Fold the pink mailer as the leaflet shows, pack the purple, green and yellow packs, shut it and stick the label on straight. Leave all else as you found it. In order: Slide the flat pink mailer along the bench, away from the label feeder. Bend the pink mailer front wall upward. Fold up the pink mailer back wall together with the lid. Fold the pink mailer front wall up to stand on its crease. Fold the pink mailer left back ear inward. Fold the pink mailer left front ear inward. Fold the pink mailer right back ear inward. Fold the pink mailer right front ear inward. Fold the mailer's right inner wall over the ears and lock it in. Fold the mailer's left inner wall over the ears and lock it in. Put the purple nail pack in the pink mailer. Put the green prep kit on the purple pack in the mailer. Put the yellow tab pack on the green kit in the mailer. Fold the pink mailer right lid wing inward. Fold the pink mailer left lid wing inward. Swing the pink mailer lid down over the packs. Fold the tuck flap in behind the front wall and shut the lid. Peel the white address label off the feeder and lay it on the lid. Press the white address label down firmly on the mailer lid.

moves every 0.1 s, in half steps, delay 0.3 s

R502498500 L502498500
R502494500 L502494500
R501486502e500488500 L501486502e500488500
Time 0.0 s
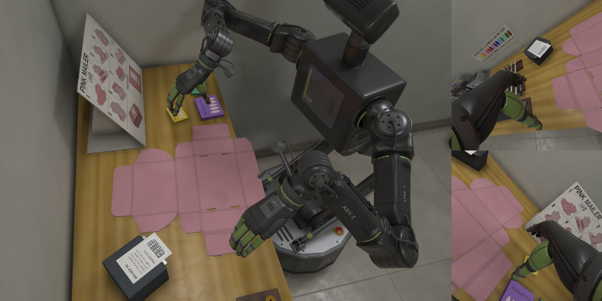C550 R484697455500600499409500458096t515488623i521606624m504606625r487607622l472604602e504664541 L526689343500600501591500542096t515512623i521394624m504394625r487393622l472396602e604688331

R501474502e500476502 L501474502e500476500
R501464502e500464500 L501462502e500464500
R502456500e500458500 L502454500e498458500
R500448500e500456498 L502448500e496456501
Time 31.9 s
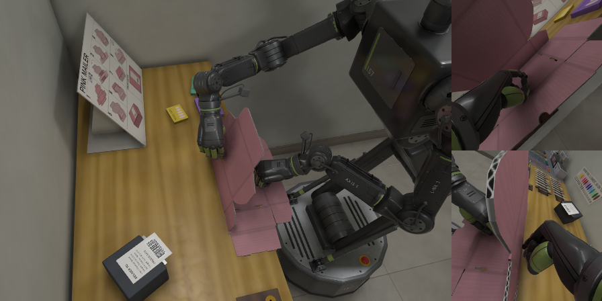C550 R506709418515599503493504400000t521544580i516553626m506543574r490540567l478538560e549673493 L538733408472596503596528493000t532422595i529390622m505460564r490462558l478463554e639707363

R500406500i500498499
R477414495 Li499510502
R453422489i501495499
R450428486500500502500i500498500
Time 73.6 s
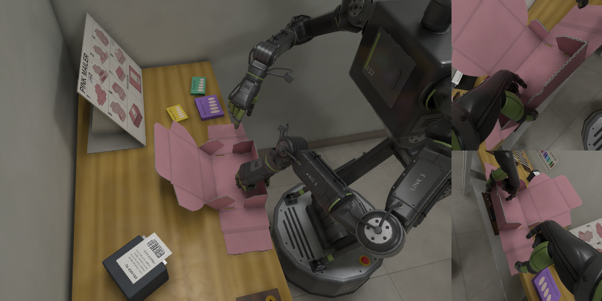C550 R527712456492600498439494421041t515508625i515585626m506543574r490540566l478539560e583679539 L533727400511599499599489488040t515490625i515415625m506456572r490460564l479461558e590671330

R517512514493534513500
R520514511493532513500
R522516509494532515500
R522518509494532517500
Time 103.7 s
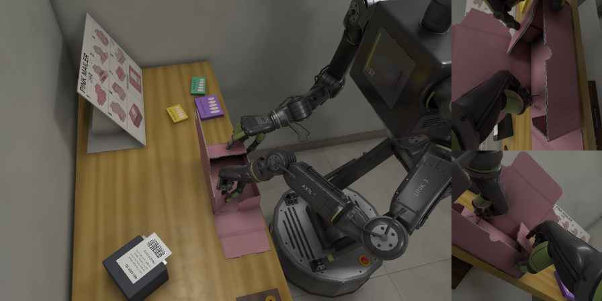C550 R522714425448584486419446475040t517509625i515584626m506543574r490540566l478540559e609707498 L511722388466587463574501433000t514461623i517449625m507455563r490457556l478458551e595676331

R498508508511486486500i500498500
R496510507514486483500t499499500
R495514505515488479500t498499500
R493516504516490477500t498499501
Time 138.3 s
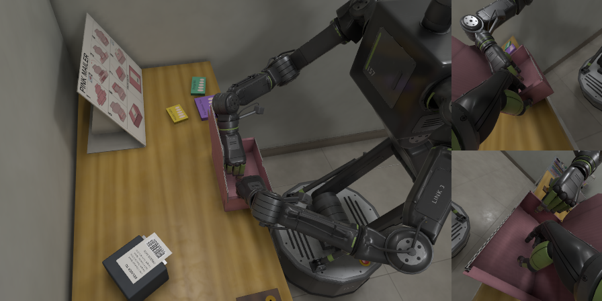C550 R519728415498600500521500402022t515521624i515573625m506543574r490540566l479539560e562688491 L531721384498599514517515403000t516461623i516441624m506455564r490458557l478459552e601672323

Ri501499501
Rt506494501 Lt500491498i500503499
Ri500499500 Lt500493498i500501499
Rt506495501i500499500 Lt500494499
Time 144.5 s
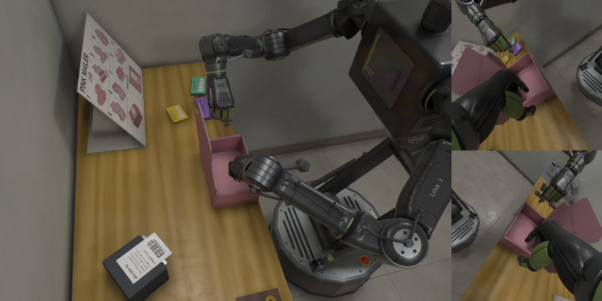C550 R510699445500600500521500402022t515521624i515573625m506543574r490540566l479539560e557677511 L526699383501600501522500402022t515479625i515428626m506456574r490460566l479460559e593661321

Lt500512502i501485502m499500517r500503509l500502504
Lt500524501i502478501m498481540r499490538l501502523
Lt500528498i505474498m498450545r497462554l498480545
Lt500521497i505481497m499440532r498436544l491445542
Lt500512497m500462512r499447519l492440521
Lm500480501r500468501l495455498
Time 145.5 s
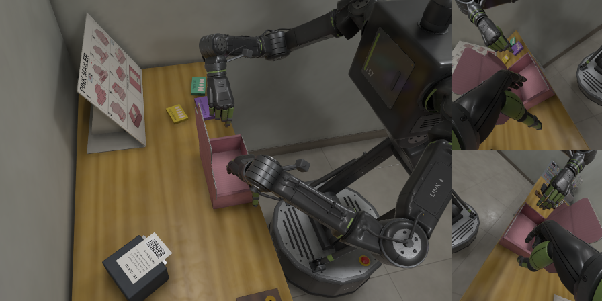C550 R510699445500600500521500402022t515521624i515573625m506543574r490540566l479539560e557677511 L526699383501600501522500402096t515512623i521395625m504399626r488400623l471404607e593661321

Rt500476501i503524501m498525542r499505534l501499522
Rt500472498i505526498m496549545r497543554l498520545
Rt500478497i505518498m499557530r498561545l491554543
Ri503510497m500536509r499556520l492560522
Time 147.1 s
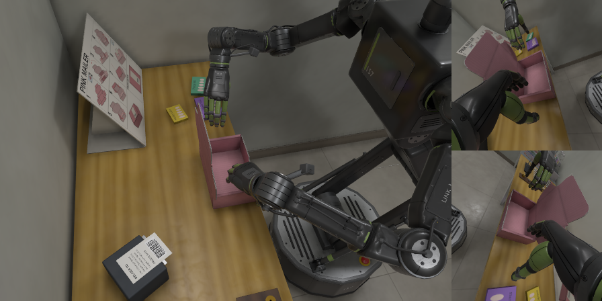C550 R507699455498600501488501401096t515488623i521606624m504606625r488606622l472604603e563678520 L527699378505599515549511414072t515495625i521410625m504407625r488410622l473409608e601663316

R490498537501538502500 L504500481514468493500t500501500i500501500
R490500537501538502500 L504500481514468493500t500503500
R491500539503538503500 L506500481516468493500t500505500
R491498539503536503500e518506510 L506500481516468493500
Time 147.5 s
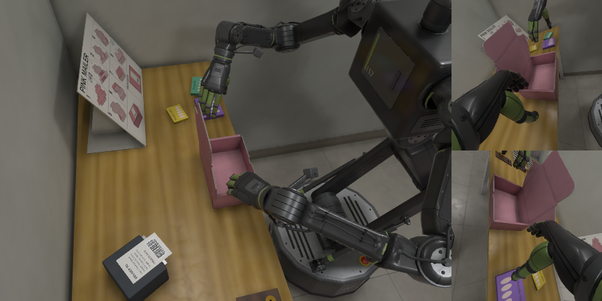C550 R505699463496600504460502408096t515488623i521606624m504606625r488606622l472604603e569679527 L528699374505596528570517431063t515491625i521414625m504411625r488412622l473411609e610664313

R491498539503536503500 L505500479514466493500
R490500537501538502500 L506500481514468493500
R490500537501538502500 L506500481516468493500
R491500537503538503500 L506500481516466493500e530484486
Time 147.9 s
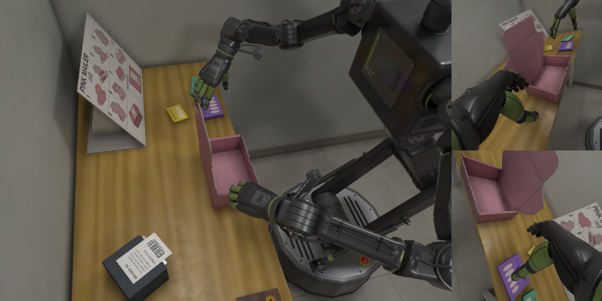C550 R502699472495600507436502424096t515488623i521606624m504606625r488606622l472604603e573680530 L528699370502591540586519452064t515493625i521414625m504413625r488413622l473411609e617664310

R491500537503538505500 L506500481514466493500
R489506539501538502500 L506500481514468493500
R490518537501536502500 L506500483516470493500
R494552525501526502500 L505500489509480496500
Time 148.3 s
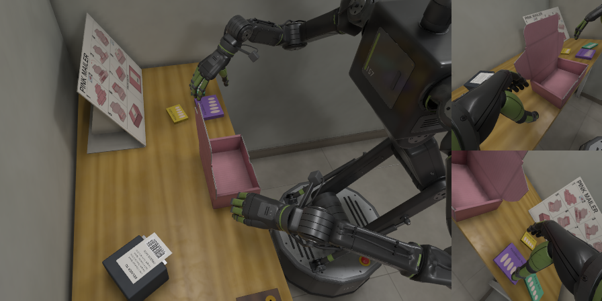C550 R500700480495599509416501445096t515488623i521606624m504606625r488606622l472604603e576681532 L529700366495586550596518478064t515493625i521414625m504413625r488413622l473411609e625661307

R498580516502516500500
R500560508502508500500
R501522502 L500498502500500500500
hold
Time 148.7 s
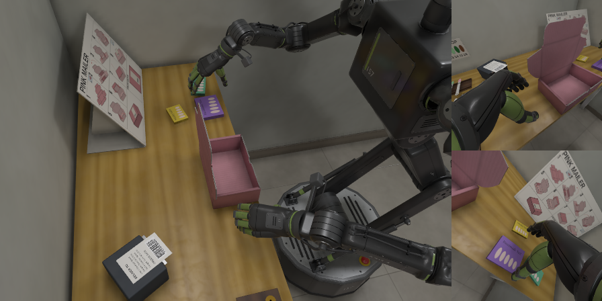C550 R498705487496599511405499468096t515488623i521606624m504606625r488606622l472604603e580684532 L530700362488581557599514500064t515493625i521414625m504413625r488413622l473411609e630659305

hold
hold
hold
hold
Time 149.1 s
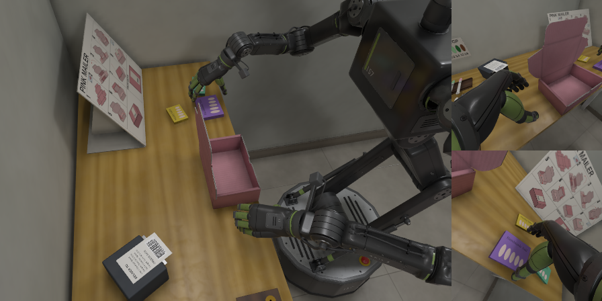C550 R498714488496599512404500471096t515488623i521606624m504606625r488606622l472604603e583686531 L529700363488581557599514500064t515493625i521414625m504413625r488413622l473411609e629659305

hold
L500498498
hold
L502498500
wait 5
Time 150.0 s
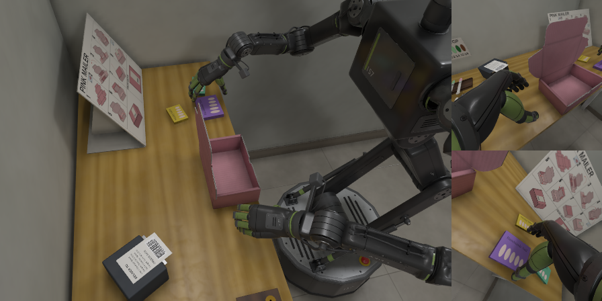C550 R498713488496599512404500471096t515488623i521606624m504606625r488606622l472604603e583686531 L529700362488581557599514500064t515493625i521414625m504413625r488413622l473411609e629659305

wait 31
R502516500
R502536500
R502544500
R502544500
R502544500
R502540500
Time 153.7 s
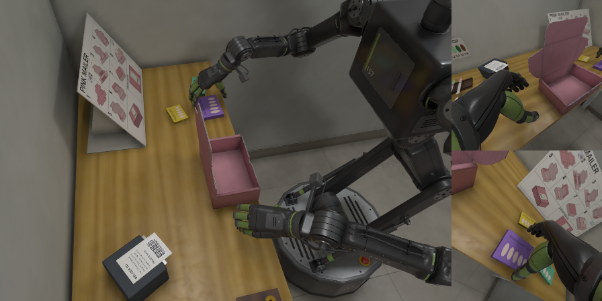C550 R498719488496599512404500471096t515488623i521606624m504606625r488606622l472604603e584687531 L529700362488581557599514500064t515493625i521414625m504413625r488413622l473411609e629659305

R502524500
hold
hold
Rt500510502i500492502m500494501r500495500l500496502
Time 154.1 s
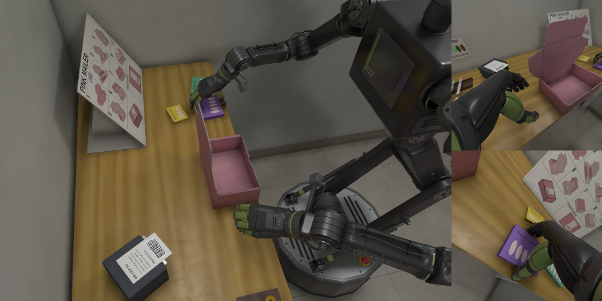C550 R498728488496599512404500471096t515488623i521605624m504606625r488606622l472604603e587689529 L529700362488581557599514500064t515493625i521414625m504413625r488413622l473411609e629659305

Ri500490501m500494500
Ri500491501l500496502
R501500502t500505500i500494500m500495500r500496500l500495502
Ri500493500m500495500r500496500l500495502
Rt500503499i500492500m500494500r500496500l500495502
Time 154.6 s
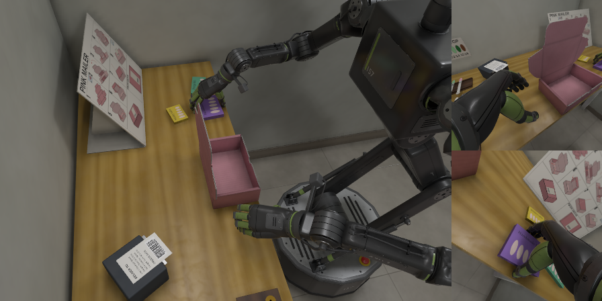C550 R498728488496599512404499471092t515495625i521600625m504603625r488602622l473599605e587690529 L529700362488581557599514500064t515493625i521414625m504413625r488413622l473411609e629659305

Rt500498500i500498501m500495500r499496500l499494501
Rm500495500r499496500l499496500
Rt500504501i500496501m500500501r500493500l499500500
Rt500511501i500493500r500492500l499505499
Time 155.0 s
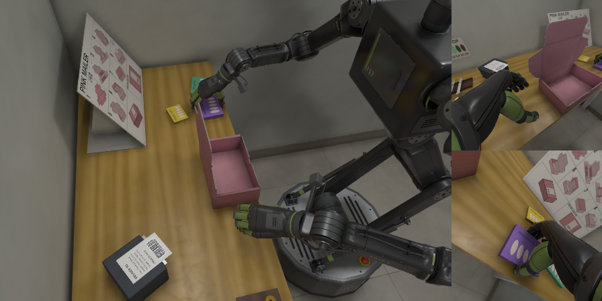C550 R498728488495599512404499471083t515498624i521595624m504596625r488598622l473590609e587690529 L529700362488581557599514500064t515493625i521414625m504413625r488413622l473411609e629659305

Rt500517501i500490500m500499500r500498500
Rt500519501i499489501m500495500
R504494501r501498500
R508456502500498498500t500516501i500489501
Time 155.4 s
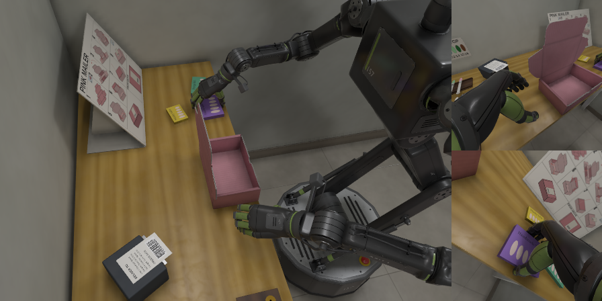C550 R498728488495599512404499471082t515497624i521594625m504595626r487593622l473586610e588690529 L529700362488581557599514500064t515493625i521414625m504413625r488413622l473411609e629659305

R509412504500494500500
R510396502500482502500t499516500r500497500
R513406497500472500500
R511430488500466500500
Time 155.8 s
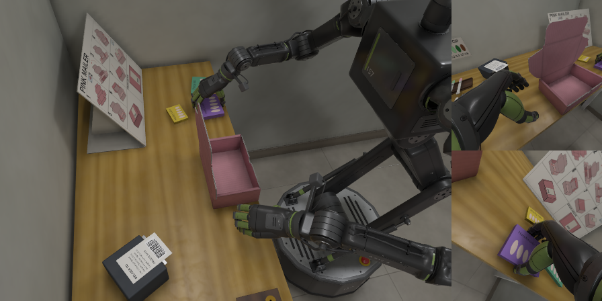C550 R498725488496599512404500470079t516500625i521594625m504594626r487594621l472589609e587689530 L529700362488581557599514500064t515493625i521414625m504413625r488413622l473411609e629659305

R509458478500464500500
R509478471500464500500
R508488467500462500500
R506496464498464500500
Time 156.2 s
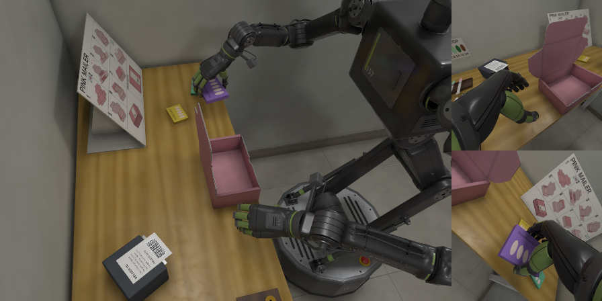C550 R500705487493599511412499453079t515499624i521593625m504594626r487593621l472589609e583681536 L529700362488581557599514500064t515493625i521414625m504413625r488413622l473411609e629659305

R506500464498464500500
R509502463500464500500
R509502463500464500500
R507500463498464500500
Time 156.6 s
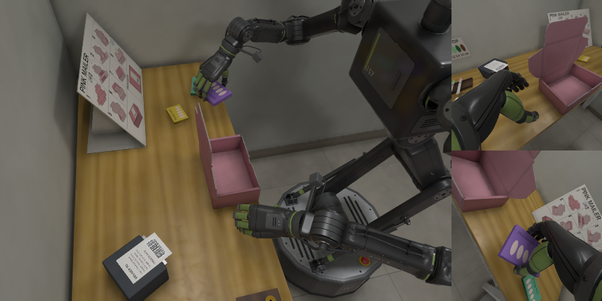C550 R502703480491599509428500431079t515499624i521593625m504594626r487593621l472589609e579679536 L529700362488581557599514500064t515493625i521414625m504413625r488413622l473411609e629659305

R506500464498464500500
R507500463500464502500
R507502463500464502500
R508502465500464500500
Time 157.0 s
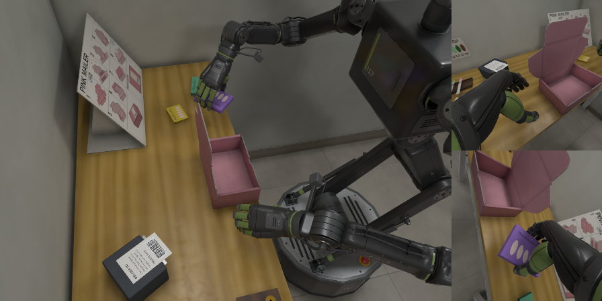C550 R503704472489599506449500414079t515499624i521593625m504594626r487593621l472589609e575678533 L529700362488581557599514500064t515493625i521414625m504413625r488413622l473411609e629659305

R508500465500464500500
R506500464500464500500
R506500464498466500500
R505500479498480500500
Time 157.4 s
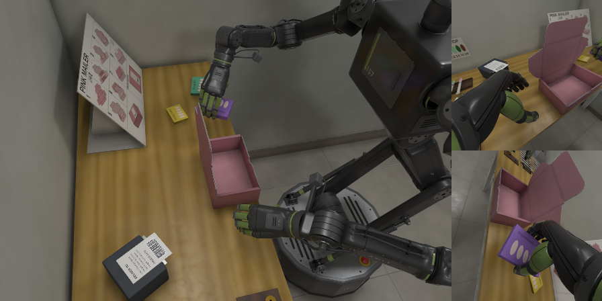C550 R504705463487599503475500403079t515499624i521593625m504594626r487593621l472589609e570678529 L529700362488581557599514500064t515493625i521414625m504413625r488413622l473411609e629659305

hold
hold
hold
Rt501516501r500496501
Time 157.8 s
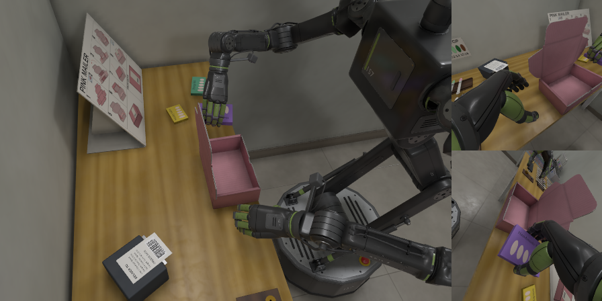C550 R505705456487599500497500400079t515499624i521593625m504594626r487593621l472589609e565678523 L529700362488581557599514500064t515493625i521414625m504413625r488413622l473411609e629659305

hold
R500498502
Rr500498500
R501498502
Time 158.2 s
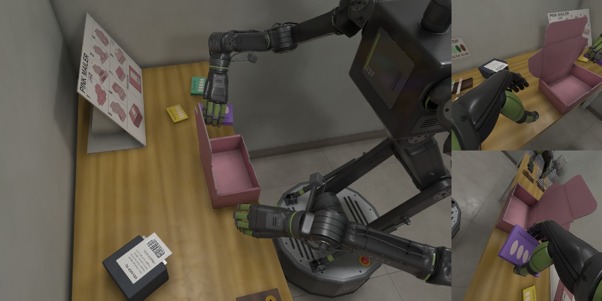C550 R505705456487599500497500400079t515499624i521593625m504594626r487593621l472589609e565678523 L529700362488581557599514500064t515493625i521414625m504413625r488413622l473411609e630659305

hold
hold
R508500455502492500500
R517500408502486500500
R521500390500484500500
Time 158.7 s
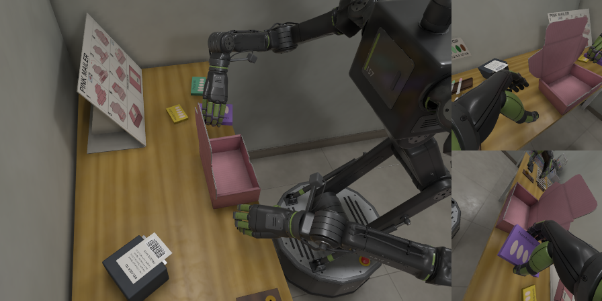C550 R504705457488599500497500400079t516499624i521593625m504594626r487593622l472589609e565678523 L529700362488581557599514500064t515493625i521414625m504413625r488413622l473411609e629659305

R521500390500484500500
R523498392500484502500
R522502396498484501500
R519522410498486501500
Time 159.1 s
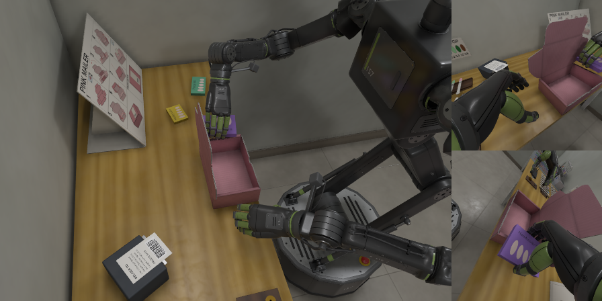C550 R507706441488599500506500400079t516499624i521593625m504594626r487593622l472589609e560680513 L529700362488581557599514500064t515493625i521414625m504413625r488413622l473411609e629659305

R515546427500490500500t499516501i499491501r501497500
R509568459500494500500
R505580489
R503570505
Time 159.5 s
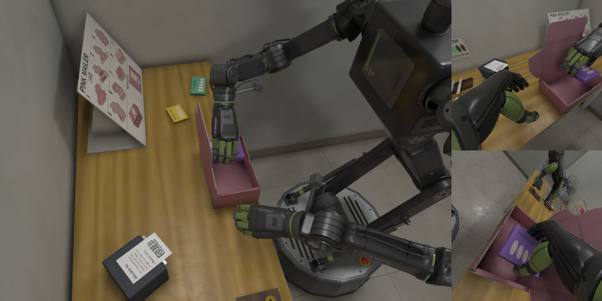C550 R511709418487599498517500402079t516499624i521593625m504594626r487593622l472589609e555680497 L529700362488581557599514500064t515493625i521414625m504413625r488413622l473411609e629659305

R501550506t499512501i500493501m500498500r500498500
R501524502t500504500i500498500m500499500r500499500
R502506500t500499500i500501500m500501500r500501500l500501500
Rt500497500i500503500m500503500r500503500l500503499
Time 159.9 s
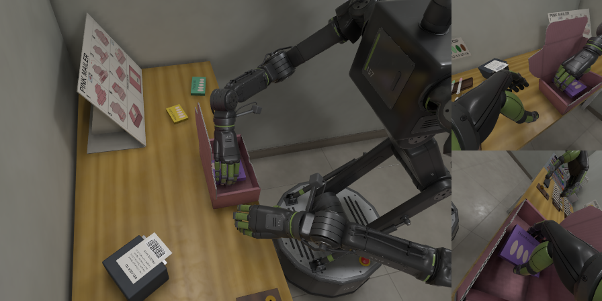C550 R512725412488599498520501402079t515499624i521593625m504594626r488593622l472589609e559685492 L529700362488581557599514500064t515493625i521414625m504413625r488413622l473411609e629659305

Rt500496500i500505500m500505500r500505500l500505498
Rt500492499i500509499m500509499r500509500l500511495
Rt500494499r500508500l500511495
Rt500497500i500504500m500504500
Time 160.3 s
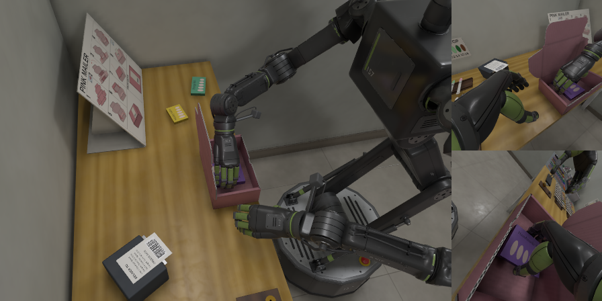C550 R512728412487599498520501402083t515497624i521595625m504595626r487595622l472590609e559686491 L529700362488581557599514500064t515493625i521414625m504413625r488413622l473411609e629659305

Rm500501500
hold
R501492502
R503458503
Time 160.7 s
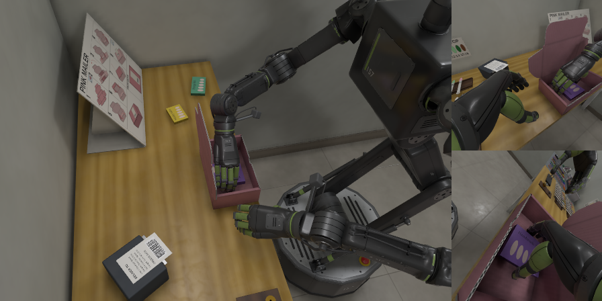C550 R512728413487599498520501402096t515490623i521604624m504604625r487604622l472601604e559686491 L529700362488581557599514500064t515493625i521414625m504413625r488413622l473411609e629659305

R505420505
R505406515
R504414528500504498500
R500440555499508496500
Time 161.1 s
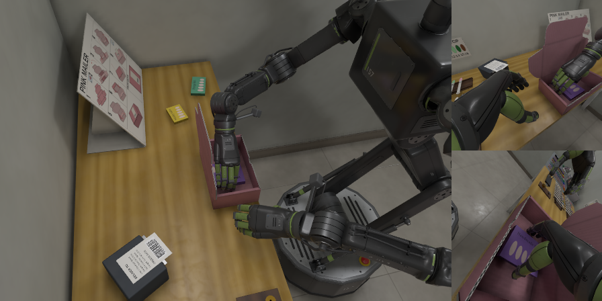C550 R512725412487599498520501402096t515490624i521604625m504603625r487604622l472602603e559685492 L529700362488581557599514500064t515493625i521414625m504413625r488413622l473411609e629659305

R494468581499510494500e511496552
R489486594500512492500
R488492598501514494500
R490494596501514494500
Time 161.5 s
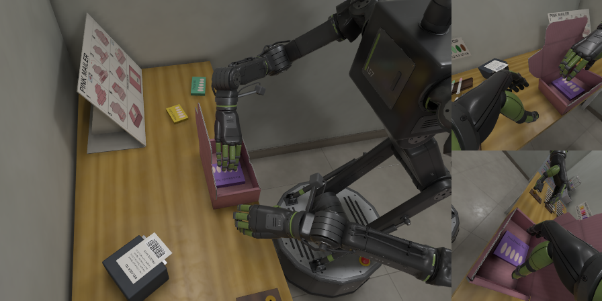C550 R513707419488599498517500401096t515490624i521604625m504604625r487604622l472602603e556681498 L529700362488581557599514500064t515493625i521414625m504413625r488413622l473411609e629659305

R491492594501512494500
R488492596501512494500
R488494596500512492500
R488494596500514492500
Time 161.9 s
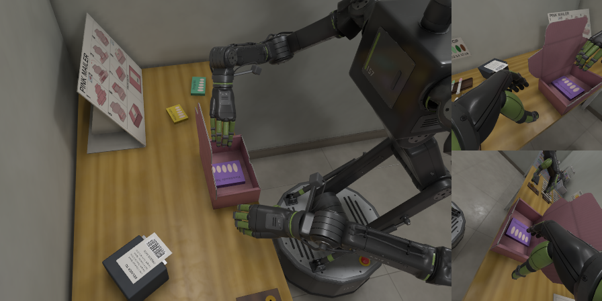C550 R510705439493600499507500400096t515490624i521604625m504604625r487604622l472602603e560680512 L529700362488581557599514500064t515493625i521414625m504413625r488413622l473411609e630659305

R487492591501514494500t500507500i500495500m500495500r500494500l500496502
R487494573502522499500i500490500r500490500
R486496552504532501500t500506500i500495500m500495500r500495500
R486496542503536503500t500504500i500496500m500495500r500495500
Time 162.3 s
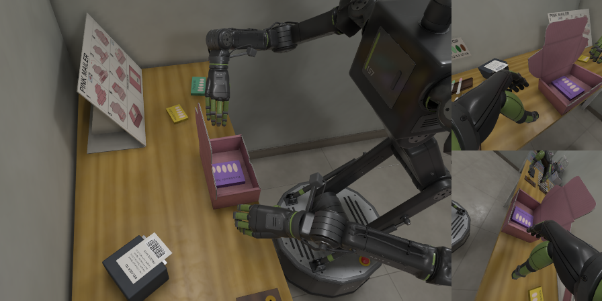C550 R508703460498600499497499400096t515490624i521604625m504604625r487604622l472602603e565677525 L529700362488581557599514500064t515493625i521414625m504413625r488413622l473411609e630659305

R487496540501536502500i500499500m500499500r500498500l500498501
R484496542501536502500t500507501i500496500m500499500l500497502
R484496543504536501500t500502500i500501500l501500500
R484496542503534503500t500499500i500501500m500497500l501498501
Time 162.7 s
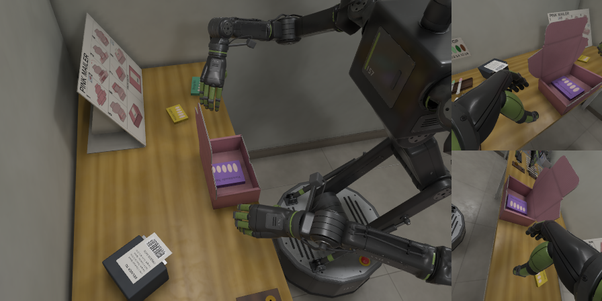C550 R505702474498600501476501403084t515498624i521596625m504597625r487596622l472599605e570675533 L529700362488581557599514500064t515493625i521414625m504413625r488413622l473411609e630659305

R487496540503534503500t500498500i500501500
R487496540501536502500i500499500
R484496542501536502500
R484498542504534501500
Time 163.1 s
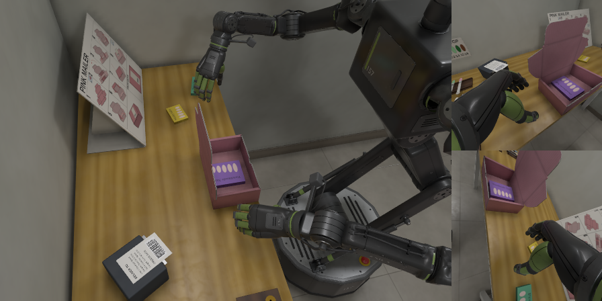C550 R501702483497600504451502413079t515501624i521595625m504596625r487594622l473596607e575673538 L529700362488581557599514500064t515493625i521414625m504413625r488413622l473411609e629659306

R484496542503536503500
R486496542503536503500
R486496542503536503500
R484496542501536502500
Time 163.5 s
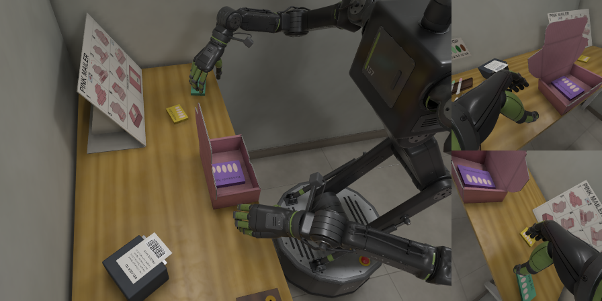C550 R497701492497600506429502429079t515500625i521594625m504594625r487594622l473595607e578672541 L529700362488581557599514500064t515493625i521414625m504413625r488413622l473411609e629659305

R485496540501534502500
R484496542503534503500
R484496542504536501500
R486496542504536501500
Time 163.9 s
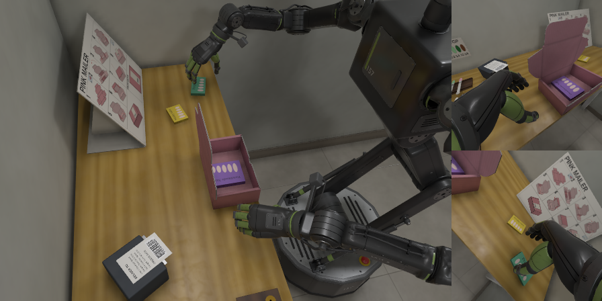C550 R494701502497600508413501452079t515500625i521594625m504594625r487594622l473595607e581672543 L529700362488581557599514500064t515493625i521414625m504413625r488413622l473411609e629659306

R487496540503534503500
R485504540503534503500
R485520538501534502500
R490554526502524500500
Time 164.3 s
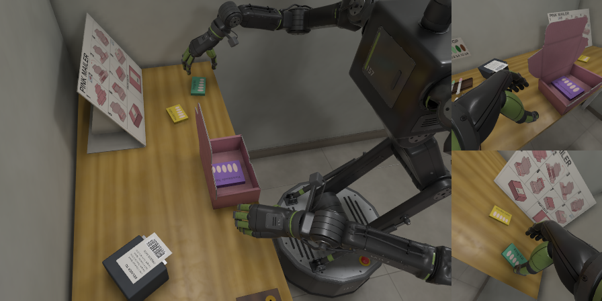C550 R490700511499599511403501477079t515500625i521594625m504594625r487594622l473595607e580672543 L529700362488581557599514500064t515493625i521414625m504413625r488413622l473411609e629659306

R497578514502512500500
R501556506
hold
hold
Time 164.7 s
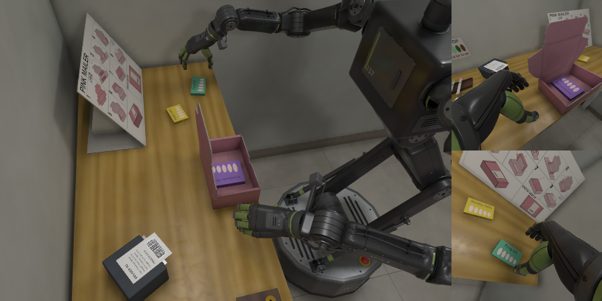C550 R487706519500599512400500499079t515500625i521594625m504594625r487594622l473595607e580674541 L529700362488581557599514500064t515493625i521414625m504413625r488413622l473411609e629659306

hold
hold
hold
R502498499
hold
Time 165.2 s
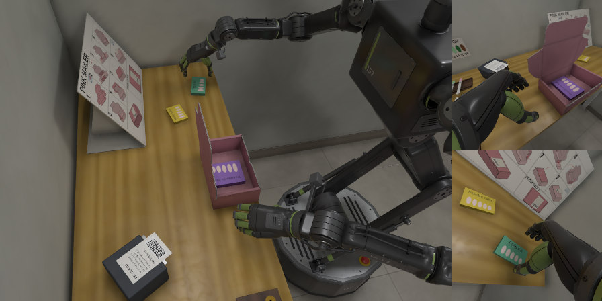C550 R486713519500599513400499501078t515500625i521594625m504594625r487594622l473595607e582677540 L529700362488581557599514500064t515493625i521414625m504413625r488413622l473411609e629659305

R502496499
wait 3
R502518500
R502536500
R502546499
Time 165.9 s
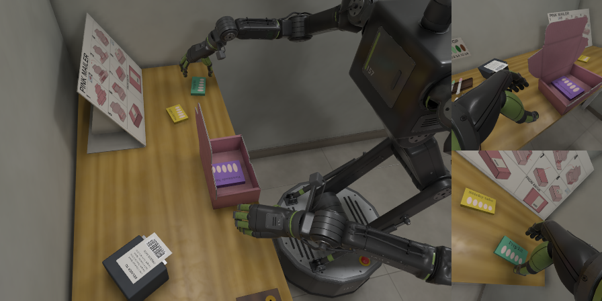C550 R487713519500599513400499501078t515500625i521594625m504594625r487594622l473595607e582677540 L529700362488581557599514500064t515493625i521414625m504413625r488413622l473411609e629659306

R500544498
R502542500
R502538500
R502524499
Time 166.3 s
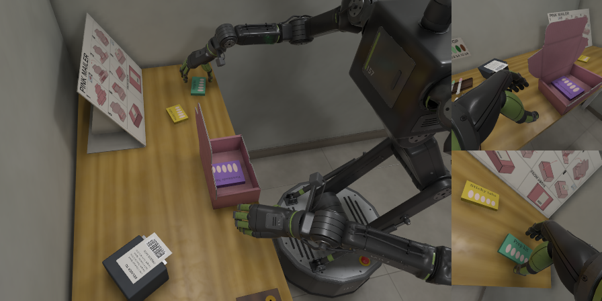C550 R487721519500599513400500501078t515500625i521594625m504594625r487594622l473595607e583679538 L529700362488581557599514500064t515493625i521414625m504413625r488413622l473411609e629659306

R502506500
hold
Rt500504500i500495500m500495500r500495500l500496502
hold
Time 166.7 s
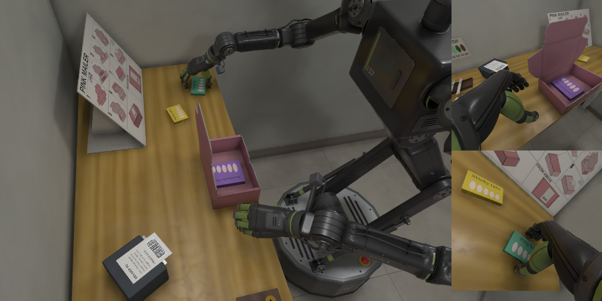C550 R486728519499599513400499501078t515500625i521593625m504594625r487594622l473595607e584681536 L529700362488581557599514500064t515493625i521414625m504413625r488413622l473411609e629659306

R504502501500502498500i500495500m500495500r500495500
R504502501t500504500i500494500m500495500r500495500l500493501
Rt500504500i500494500m500495500r500495500
Ri500493500m500495500r500495500l500494500
Rt500504500i500493501m500495500r500495500l500495500
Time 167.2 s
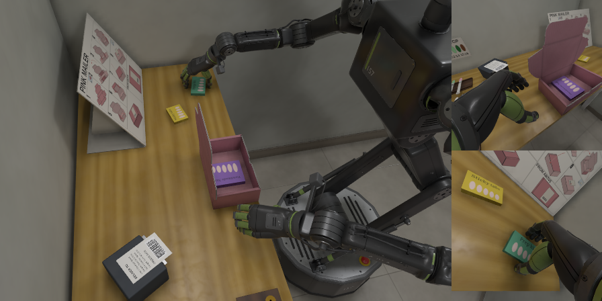C550 R486728519499599513400498501072t515503625i521592625m504589625r487590622l473592608e584682536 L529700362488581557599514500064t515493625i521414625m504413625r488413622l473411609e629659306

Rt500504500i500493501m500495500r500495500l500495500
Rt500504500m500495500r500495500l500495500
Rt500504500i500495500m500495500r500495500l500495500
Rt500504500m500495500r500495500l500495500
